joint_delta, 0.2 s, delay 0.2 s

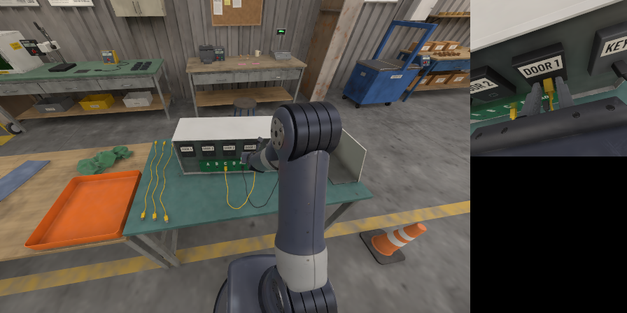R joints -10 37 104 20 -17 164, 620 73 186, 82 3 -57, 5 -100 0, 27. Torso joints 591. Base. Head 0 45. Camera 23 154 760, 71 0 -70, 0 -100 0

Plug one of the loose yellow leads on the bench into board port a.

R500484517500499501500 B500500500 E501500
